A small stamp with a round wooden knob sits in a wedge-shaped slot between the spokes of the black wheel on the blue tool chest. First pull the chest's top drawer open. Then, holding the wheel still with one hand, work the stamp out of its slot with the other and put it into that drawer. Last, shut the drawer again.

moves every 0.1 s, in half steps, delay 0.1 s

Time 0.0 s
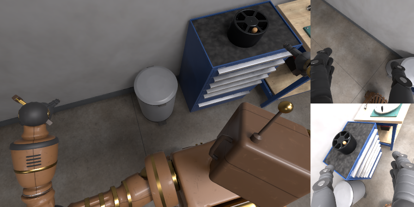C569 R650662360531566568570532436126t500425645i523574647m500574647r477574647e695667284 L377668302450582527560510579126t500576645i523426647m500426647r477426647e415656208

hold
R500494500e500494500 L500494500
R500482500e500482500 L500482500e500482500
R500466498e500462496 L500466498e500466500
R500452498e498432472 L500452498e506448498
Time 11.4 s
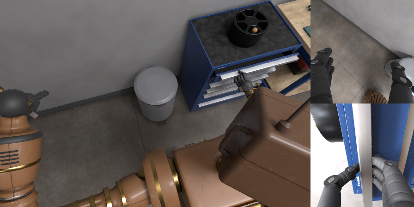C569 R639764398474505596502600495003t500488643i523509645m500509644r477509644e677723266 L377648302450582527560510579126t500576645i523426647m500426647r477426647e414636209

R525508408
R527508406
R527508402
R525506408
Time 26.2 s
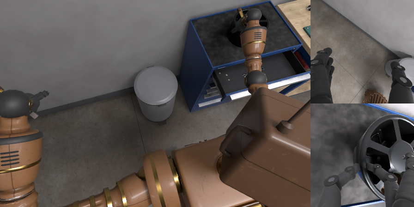C569 R628724463511587548588469537008t500487643i523593637m500513646r477593637e620698352 L377648302450582527560511579126t500576645i523426647m500426647r477426647e415636209

R458486466496502498500i500493504r500493504
R458488464496502496500i500493504r500493504
R460490464496502496500i500493504m500458470r500493504
R460492464494502498500
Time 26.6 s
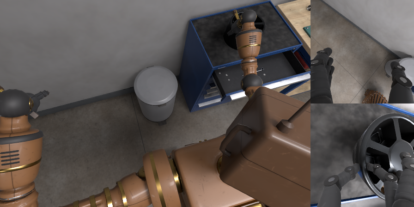C569 R620723457513588545588468536008t500487643i523584642m500513646r477584642e616704350 L377648302450582527560511579126t500576645i523426647m500426647r477426647e415636209

R460488464494502498500i500495502r500496502
R460488464494502496500
R460490464494502496500
R460492464494502496500r500497501
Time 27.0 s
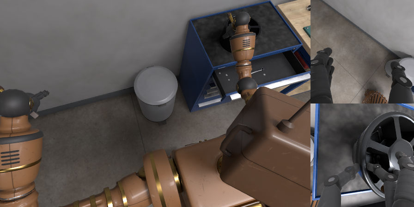C569 R611723450515590541588469537008t500487643i523578645m500513646r477580644e611708349 L377648303450582527560511579126t500576645i523426647m500426647r477426647e415636209

R460492464494502498500
R460492464494502498500
R462492464494502496500
R460494464494504496500
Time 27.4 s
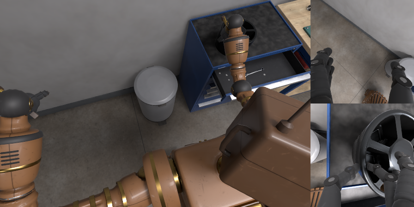C569 R603722443517591537588469537008t500487643i523578645m500513646r477577645e605711347 L377648303450582527560511579126t500576645i523426647m500426647r477426647e415636209

R466496468
R476498476t500525486m500459472
R490504486t500513494m500478489 L500498498
R498504494t500499500m500500501 L502498500
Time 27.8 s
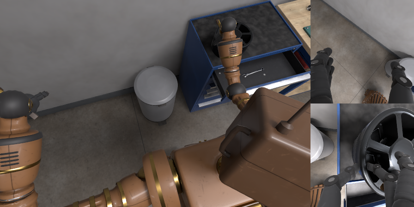C569 R596723437518592535588469536008t500487643i523578645m500513646r477577645e601714345 L376648302450582527560510579126t500576645i523426647m500426647r477426647e415635208

Rt500499500m500502500
Rt500498500m500503500
Rt500497499m500503499
Rt500491500i500508496m500509500r500508496
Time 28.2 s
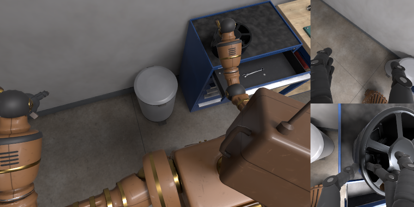C569 R596723437519592535588468536014t500484644i523578645m500516646r477577645e601714345 L377648302450582527560510579126t500576645i523426647m500426647r477426647e415635208

Rt500487500i500514492m500510500r500516491
Rt500490501i500514492r500517491 L500498496
Rt500495501i500513492r500516489
Ri500510493r500511492
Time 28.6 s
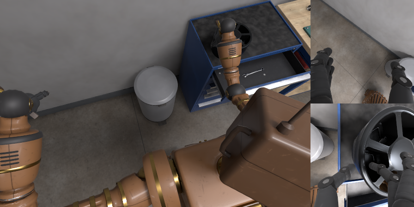C569 R596724437519592535588468536034t500473644i523591638m500525646r477593637e601714345 L377648302450582527560510579126t500576645i523426647m500426647r477426647e415636209

R500488500i500509494r500507494
R500474500i500507495
R504462502r500501499
R506458506
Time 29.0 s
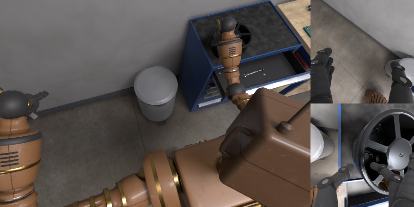C569 R596720437519592535588468536036t500472645i523602630m500526646r477599632e601712346 L377648302450582527560510579126t500576645i523426647m500426647r477426647e414636209

R510452514i500501499 L500500500
R516452524r500504496
R520456526r500503497
R518464522r500503497
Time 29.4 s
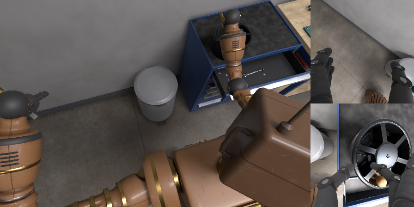C569 R599710441519592535588468536036t500472645i523601631m500526646r477600631e602703351 L376648302450582527560510579126t500576645i523426647m500426647r477426647e415636209

R512476512r500502498
R504488504
L500498498
R496500502 L498500500
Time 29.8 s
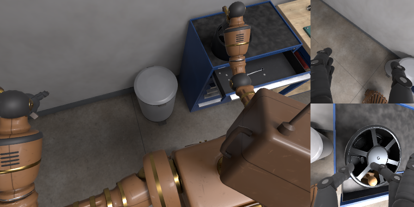C569 R602706443519592535588468536036t500472645i523601631m500526646r477599632e602700352 L377648302450582527560510579126t500576645i523426647m500426647r477426647e415636209

hold
hold
hold
hold
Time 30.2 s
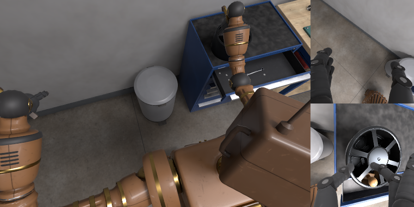C569 R601706444519592535588468536036t500472645i523601631m500526646r477599632e602700352 L376648302450582527560510579126t500576645i523426647m500426647r477426647e414636209

R504498496
hold
hold
Rr500504496
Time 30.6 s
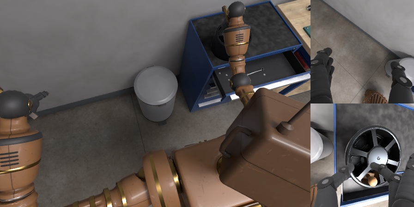C569 R601706443519592535588468536036t500472645i523601631m500526646r477599632e602700352 L376648302450582527560510579126t500576645i523426647m500426647r477426647e415636209

Rt500497501i500500499m500503501r500502498
R500498500t500484505i500493506m500516504r500495504
Rt500470504i500487509m500528503r500487509
Rt500459500i500482511m500540500r500480512
Rt500464496i500484509r500485508
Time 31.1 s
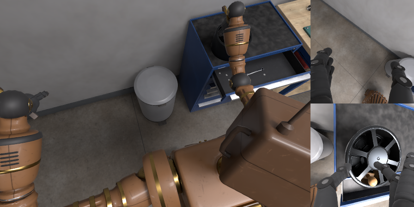C569 R601706443519592535588468536073t500455649i523591638m500545650r477589640e602700352 L376648302450582527560510579126t500576645i523426647m500426647r477426647e415636209

Rt500475495i500486507m500521497r500493503
Ri500491504m500510497r500500499
Rr500503497
Rt500498499r500504497
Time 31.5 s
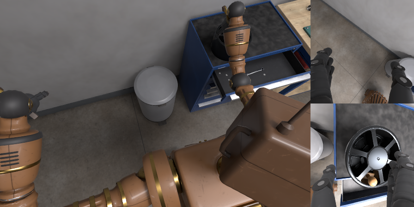C569 R601706443519592535588468536126t500426646i523575646m500572647r477573649e602700352 L377648302450582527560510579126t500576645i523426647m500426647r477426647e415636209

R512502502498496504500r500505496
R532504506496492510500
R554508510496486518500r500504497 L502498500
R570512513496482526500r500499499
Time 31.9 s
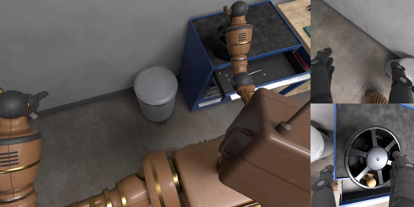C569 R605707444513593534588474540126t500425645i523574647m500574647r477575647e610699353 L376648302450582527560510579126t500576645i523426647m500426647r477426647e415636209

R578514515494482530500
R578512517494480530500
R564510516496482524500
R546506510498488518500
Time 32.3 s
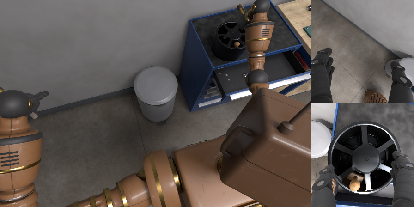C569 R621710448488595530584494554126t500425645i523574647m500574646r477574647e626692354 L377648302450582527560510579126t500576645i523426647m500426647r477426647e415636209

R528504504500492512500
hold
R504498498500500500500
hold
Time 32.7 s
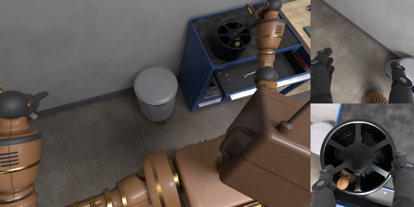C569 R625711449480594529582500558126t500425645i523574647m500574646r477573647e629689354 L376648301450582527560510579126t500576645i523426647m500426647r477426647e415636208

hold
R502500500
hold
R500498498
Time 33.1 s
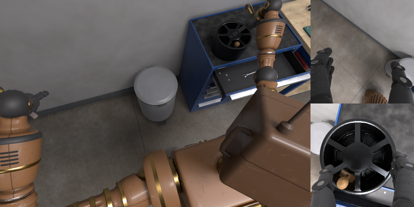C569 R626711449480594528582500558126t500425645i523574647m500574646r477573647e629689354 L377648303450582527560511579126t500576645i523426647m500426647r477426647e415635208

R498498500
R496500502 L500500496
hold
hold
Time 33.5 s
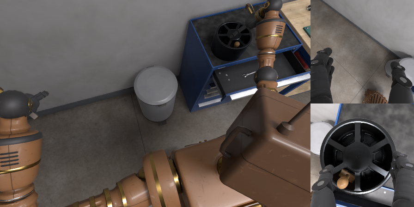C569 R625711449480594528582500558126t500425645i523574647m500574646r477573647e629689354 L377648302450582527560510579126t500576645i523426647m500426647r477426647e414636209

R500498498 L500498500
R500502500
R496516506
R490532510
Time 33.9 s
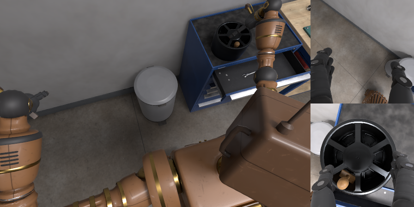C569 R625712449480594528582500558126t500425645i523574647m500574646r477573647e628689354 L377648302450582527560510579126t500576645i523426647m500426647r477426647e415636209

R488538512500498500500
R490538512
R492530510
R494526508
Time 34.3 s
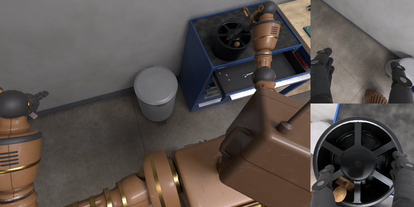C569 R623720452480594528581500558126t500425645i523574647m500574646r477573647e626690354 L376648302450582527560510579126t500576645i523426647m500426647r477426647e415636209

R494524508
R496522506
R496512502
hold
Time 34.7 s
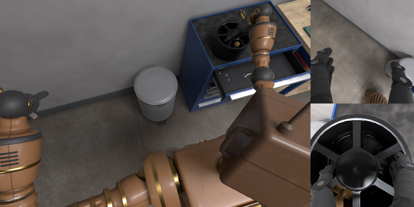C569 R622724454480594528581500558126t500425645i523576646m500574646r477573647e625691354 L376648302450582527560510579126t500576645i523426647m500426647r477426647e415636209

R500498498i500498501
Rt500505500i500493500m500495500r500495500
Ri500494500 L500500498
Rt500505500m500495500r500495500
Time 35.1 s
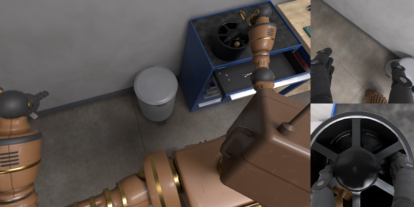C569 R622725453480594528581500558126t500427645i523571647m500571647r477571647e625690354 L377648302450582527560510579126t500576645i523426647m500426647r477426647e415636209

R496500502t500504500i500495500m500495500r500495500
Rt500503500i500494501m500495500r500495500
Rt500503500i500493501m500495500r500495500
R502500496t500503500i500493501m500496500r500496500
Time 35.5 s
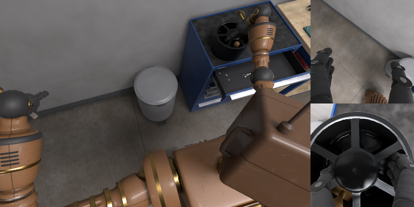C569 R622725454480594528581500558115t500432645i523569646m500564647r477564647e625690354 L377648302450582527560510579126t500576645i523426647m500426647r477426647e414636209

Rt500503500m500496500r500496500 L500500500
Rt500503500i500494501m500496500r500496500
R500498500t500503500i500494501m500496500r500496500
Rt500498500m500496500r500496500
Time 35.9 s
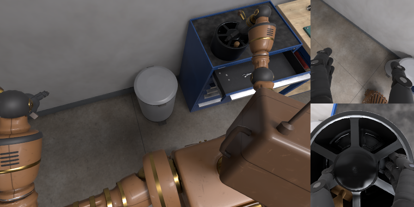C569 R622725453480594528581500558106t500434645i523564646m500557647r477557647e625691354 L377648302450582527560510579126t500576645i523426647m500426647r477426647e415636209

Ri500494500m500496500r500496500
Rm500496500r500495500
Ri500494500m500495500r500495500
Ri500493501m500495500r500495500
Ri500493501m500495500r500501500
Ri500493501m500495500
Ri500493501m500495500
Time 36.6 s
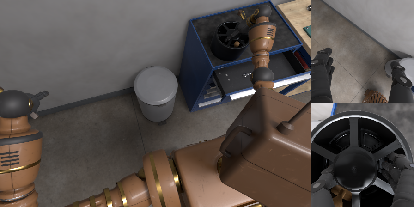C569 R622725453480594528581500558101t500431645i523561646m500551647r477554647e625690354 L377648302450582527560510579126t500576645i523426647m500426647r477426647e415636209

Rm500495500
Ri500493501m500495500
Ri500497501m500495500
Rm500495500
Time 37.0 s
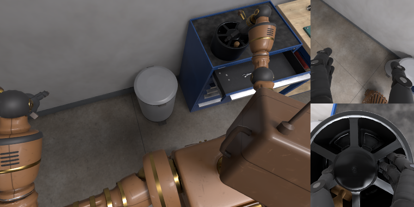C569 R622725453480594528581500558096t500431645i523561646m500545647r477555647e625691354 L377648302450582527560510579126t500576645i523426647m500426647r477426647e415636209

Rm500495500
Ri500498501m500495500
Rm500495500
Rm500495500
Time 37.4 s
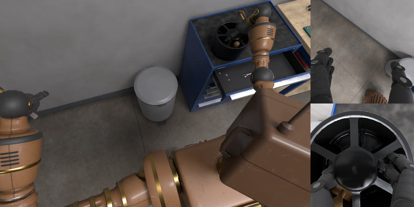C569 R622725453480594528581500558090t500431645i523562646m500539647r477555647e625691354 L377648302450582527560510579126t500576645i523426647m500426647r477426647e415636209

Ri500498501m500495500
Rm500495500
Rt500514501i500494501m500497499r500496500
Rt500529502i500487502m500491499r500488501
Rt500541499i500480502m500484497r500481500
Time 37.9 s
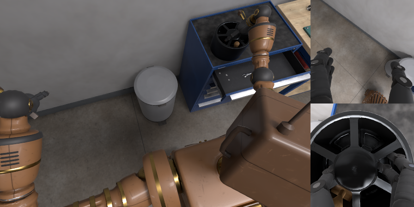C569 R622725453480594528581500558083t500436645i523562646m500537647r477553646e625691354 L377648302450582527560510579126t500576645i523426647m500426647r477426647e415636209

Rt500540498i500477502m500480496r500481500
Ri500476501m500479495
Ri500475502r500485501
R502496500
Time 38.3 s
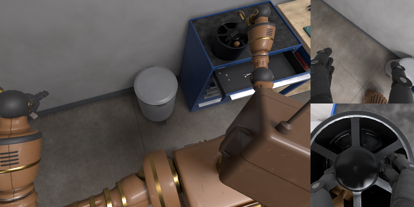C569 R622725454481594528581499558081t500438645i523562646m500537647r477550646e625691354 L376648302450582527560510579126t500576645i523426647m500426647r477426647e415636208

R500486500 L500498498
R502474500 L500500502
R502464500
R502456496
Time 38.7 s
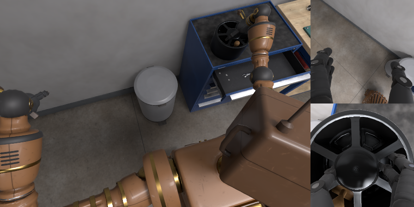C569 R622723454481594528581499558081t500439645i523562646m500537647r477549646e625689355 L377648303450582527560511579126t500576645i523426647m500426647r477426647e415635208

R500454492
R500448492 L498498490
R500462494
R498480496 L498500494
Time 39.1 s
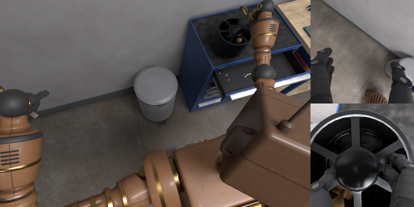C569 R622716454480594528581499558081t500439645i523562646m500537647r477549646e625686355 L377648303450582527560511579126t500576645i523426647m500426647r477426647e415635208

hold
hold
hold
hold
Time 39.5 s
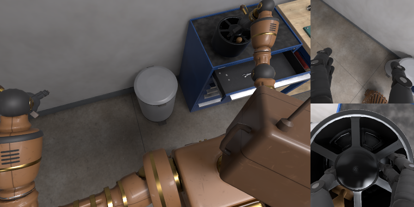C569 R622717454480594528581500558081t500439645i523562646m500537647r477549646e625686355 L377648303450582527560511579126t500576645i523426647m500426647r477426647e415636209

R498484492
R498484490
hold
hold
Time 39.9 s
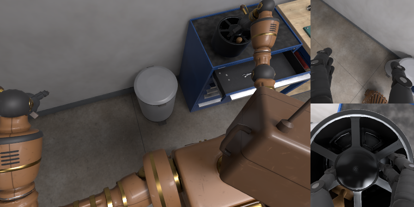C569 R622716454480594528581499558081t500439645i523562646m500537647r477549646e625687355 L377648303450582527560511579126t500576645i523426647m500426647r477426647e415636209

R500486494
hold
R494486494
R472486490498498502500
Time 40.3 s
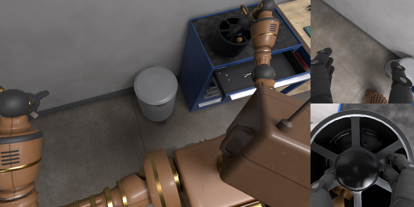C569 R621716454480594528581499558081t500439645i523562646m500537647r477549646e625687355 L377648303450582527560511579126t500576645i523426647m500426647r477426647e415636209

R446482486498494502500
R418478483500492502500
R402476479500490500500
R394476477500488500500
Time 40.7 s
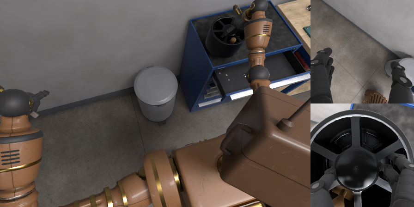C569 R605714451479594527578500563081t500439645i523562646m500537647r477549646e617691355 L377648303450582527560511579126t500576645i523426647m500426647r477426647e415636209

R396474475500488502500
R398478473500486502500
R398484471500482502500
R396490471498480502500
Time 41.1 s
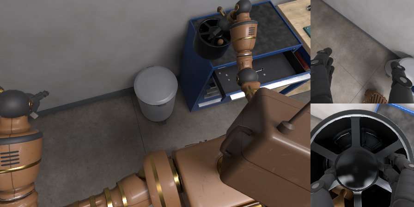C569 R583712446476594525571499571081t500439645i523562646m500537647r477549646e605694354 L377648302450582527560511579126t500576645i523426647m500426647r477426647e415636209

R396490469498480502500
R398492463500478502500
R402494457500476500500
R408502451500474500500
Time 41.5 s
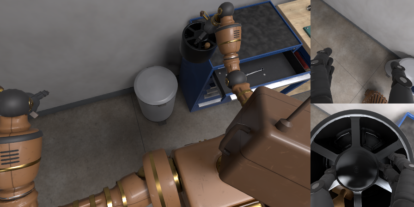C569 R560713439472594520558500582081t500439645i523562646m500537647r477549646e593697352 L376649303450582527560511579126t500576645i523426647m500426647r477426647e415636209

R412510449498474502500
R424528445498472502500
R436542440500468502500
R458558436498468502500
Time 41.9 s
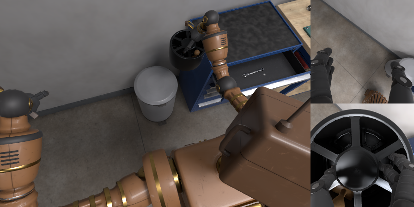C569 R542721428468594514539500592081t500439645i523562646m500537647r477549646e583705346 L376649303450582527560511579126t500576645i523426647m500426647r477426647e415636209

R477568434498470500500
R499576434500472500500
R508578436500472502500
R512576438498474500500
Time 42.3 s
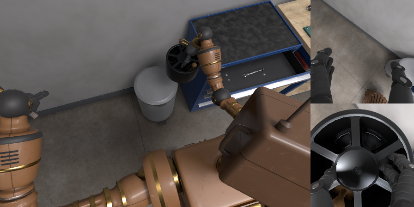C569 R540739414466594507517499598081t500439645i523562646m500537647r477549646e583721336 L376648302450582527560511579126t500576645i523426647m500426647r477426647e415636209

R512576438498476500500
R514578438498478500500
R514578438498480500500
R516576438498480500500
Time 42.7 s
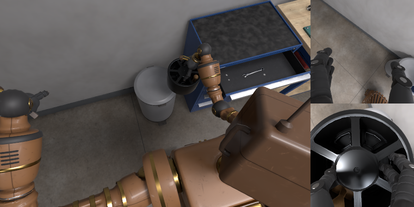C569 R542759401466594501500499600081t500439645i523562646m500537647r477549646e586734324 L376648302450582527560511579126t500576645i523426647m500426647r477426647e415636209

R516576436498482500500
R518576436498482500500
R518574436498484500500
R520574436498486500500
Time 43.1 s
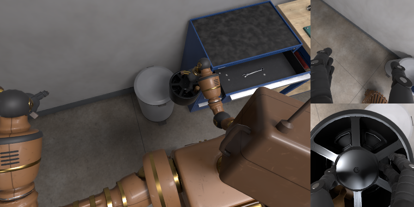C569 R546777388466594496487499599081t500439645i523562646m500537647r477549646e589743310 L376648302450582527560511579126t500576645i523426647m500426647r477426647e415636209

R519574434498488498500
R520574436498488498500
R518576438498488500500
R514578440498490500500
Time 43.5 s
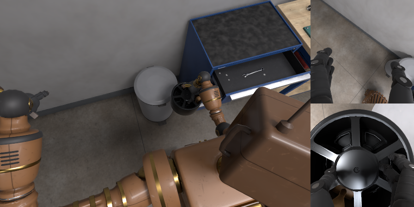C569 R550796374467594492477500597081t500439645i523562646m500537647r477549646e593750297 L376648302450582527560511579126t500576645i523426647m500426647r477426647e415636209

R510582442498490500500
R506584448500492500500
R502586452500494500500
R496586456498494500500
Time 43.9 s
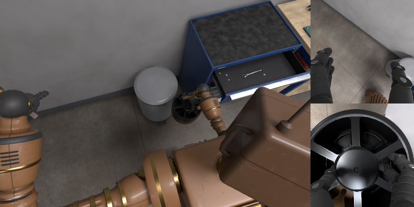C569 R551816363467594490471500596081t500439645i523562646m500537647r477549646e595753287 L377648302450582527560511579126t500576645i523426647m500426647r477426647e415636209

R492588458498494500500
R488590464t500538498i500478502m500481496
R486590466
R484588470500498500500
